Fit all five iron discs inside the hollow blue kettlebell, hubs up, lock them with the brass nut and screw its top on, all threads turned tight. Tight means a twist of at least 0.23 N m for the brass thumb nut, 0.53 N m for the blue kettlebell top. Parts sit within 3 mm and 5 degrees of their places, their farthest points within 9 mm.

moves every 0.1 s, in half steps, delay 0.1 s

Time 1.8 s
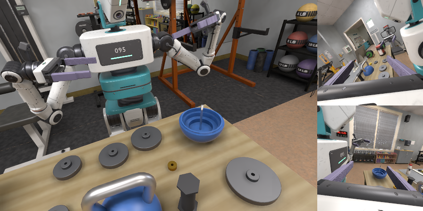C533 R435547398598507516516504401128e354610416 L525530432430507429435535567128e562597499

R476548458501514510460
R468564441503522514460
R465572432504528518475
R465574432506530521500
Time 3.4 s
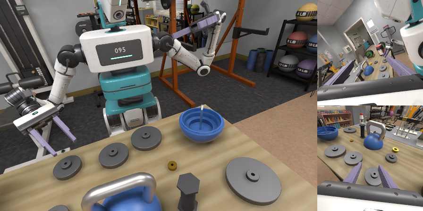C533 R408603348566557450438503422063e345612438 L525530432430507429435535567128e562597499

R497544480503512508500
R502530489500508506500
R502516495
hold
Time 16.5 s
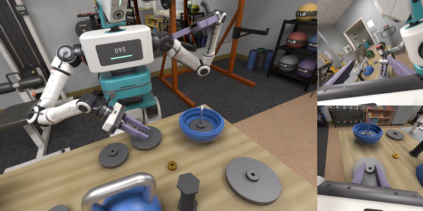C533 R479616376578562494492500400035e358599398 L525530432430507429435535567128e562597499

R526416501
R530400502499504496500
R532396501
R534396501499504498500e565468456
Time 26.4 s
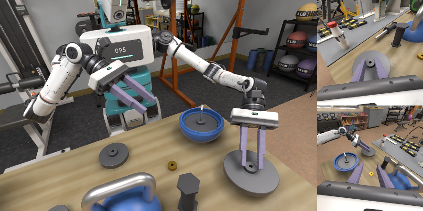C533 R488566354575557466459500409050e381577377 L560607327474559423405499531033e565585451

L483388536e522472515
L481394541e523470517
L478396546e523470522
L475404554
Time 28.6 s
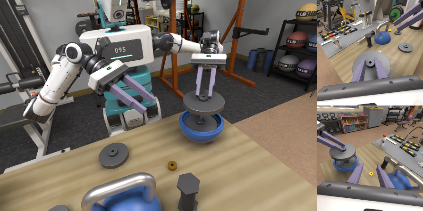C533 R488566355575557466459500409050e380577377 L535577379474558423405500531033e576573494

L498490501
L496490501
hold
hold
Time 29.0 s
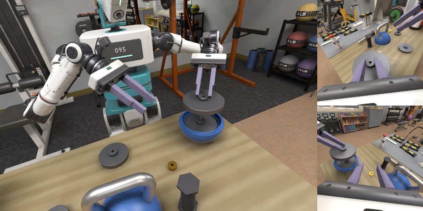C533 R488566355575557466459500409050e381577377 L535577379474558422405499531033e576573494

hold
L500500500
L500508500
L498512501
L498510501
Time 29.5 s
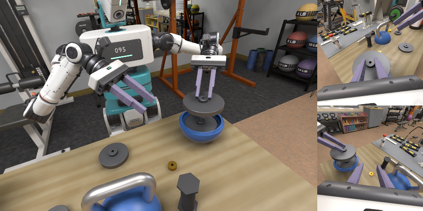C533 R488566355575557466459500409050e381577377 L535579379474558422405500532033e576575494

L498510501
L499510503
L499510503
L499510503
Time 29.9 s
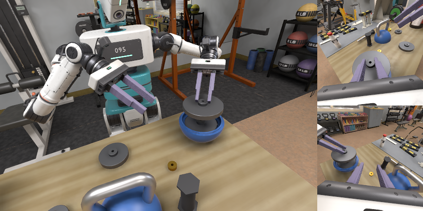C533 R487566355575557466459500409050e381577377 L535582379474557422405500532033e575577495

hold
L500496500
hold
hold
L500506500
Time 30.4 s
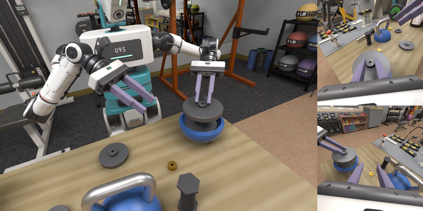C533 R487566355575557466459500409050e380577377 L535585379474558423405499532033e574579496

L500522500
L500536500
L500544500
L500550500
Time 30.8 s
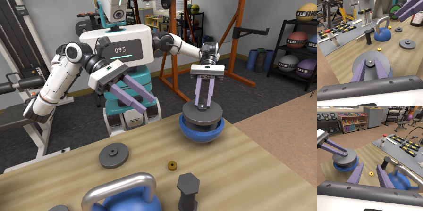C533 R487566355575557466459500409050e380577377 L535590379474557422405499532033e572582497

L500544500
L500528500e491510512
L501516502
L498504501
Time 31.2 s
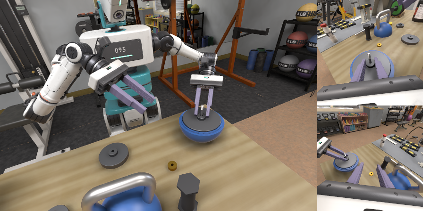C533 R487566355575557466459500409050e381578377 L535600379474557422405499531033e568587500

hold
L500502500500500500500
hold
L501496502498500501500
hold
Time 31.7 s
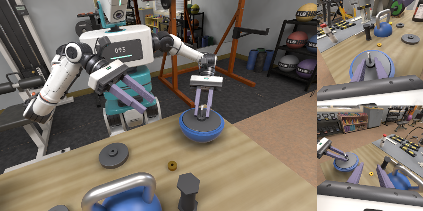C533 R487566355575557466459500409050e381578377 L535601379474557422405500532033e568587501

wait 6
L501496502498500501518
L500500500500500500500
hold
hold
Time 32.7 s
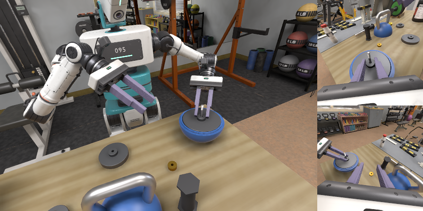C533 R487566355575557466459500409050e381578377 L535600379474556422405500532033e568588501

R500500500500500500513 L499502503
R494506500 L500494506502500499500
R482516502 L501480510
R465530502500498500500 L507454514502500499500
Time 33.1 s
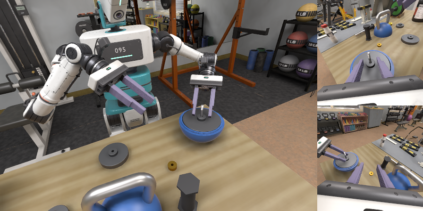C533 R486567355575557466459500409050e380578377 L535599380474557422405500531051e568587501

R450546503501498502500 L512426521
R437558503501498502500 L520406514
R429564504501496502500 L527400497
R437556503 L527418482
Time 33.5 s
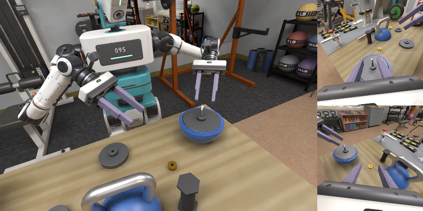C533 R475578355575558467460500408063e368584383 L538582383474557422405500531051e572581500

R456540501501498502500 L523450470
R468532501 L522470467
R470530500501498502500 L521474465
R469530503 L520476467e513436489
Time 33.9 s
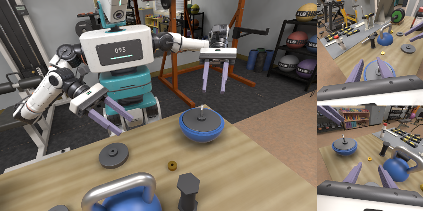C533 R465587356575559469462500408063e354588391 L544571377474558422405500532051e578565496

R470530500501498502500 L524480466e507482472
R473530501 L526486461
R472532499503498501500 L523490458
R470532500 L521490458500502500500
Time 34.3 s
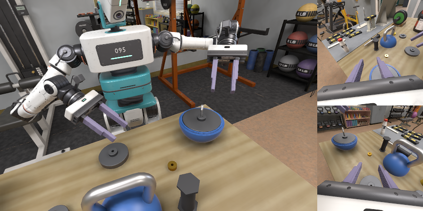C533 R459594356575560470463500407063e346589397 L549568369474557422405500532051e580561489

R467540501501498502500 L527490450
R460558502 L543494429
R459570498501498502500 L552498413
R471564497501498502500 L552500409
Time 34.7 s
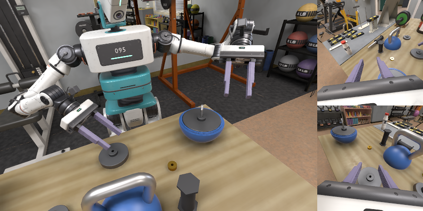C533 R451605356574561472464500407063e338588405 L557566356473557423406499533051e579568474

R488550496 L548500419499500498500
R501536497 L537500442
R504524499 L523500464
L512500485
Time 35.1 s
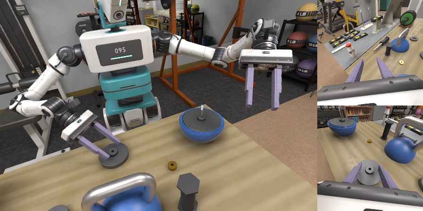C533 R448614355574561472465500406063e334589410 L566566341472558423406500534051e574568456

hold
hold
R502500499
hold
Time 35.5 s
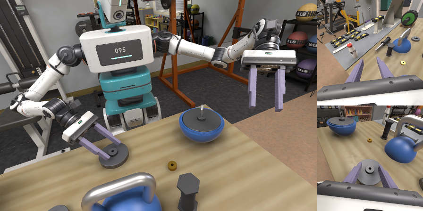C533 R448615355574561472465500406063e335590410 L566566340473558423406500533051e574568454

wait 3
L502502499
hold
L502500499
hold
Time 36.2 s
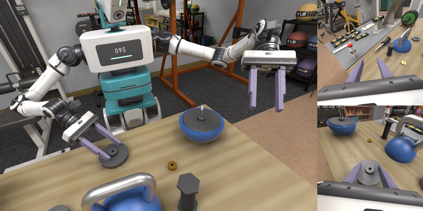C533 R449615355574561472465500406063e335590410 L567566340473558423406500533051e574568454

hold
R500504500500500500460
R500506500500498500460
R500506500500498500460
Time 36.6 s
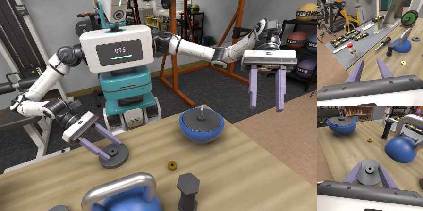C533 R449616355574561472465500406063e335590410 L567566340473558423406500533051e574568454

R500502500
R500500500501502502460
R500500500500500500490
R500500500500500500490
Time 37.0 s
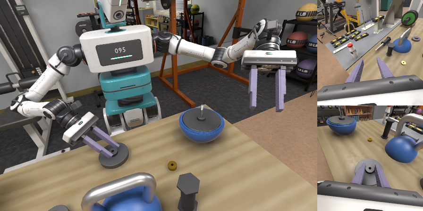C533 R449616355574562473465500406035e335590410 L567566340473558423406500533051e574568454

R500500500500500500490
hold
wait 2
R507486502
R517470505
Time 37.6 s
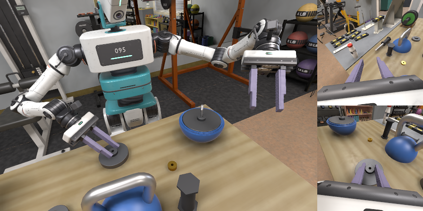C533 R449616355574562473466500406035e335590410 L567566340473558423406500533051e574568454

R530440506499498498500
R538416510
R545406512499498496500
R547406513499496496500
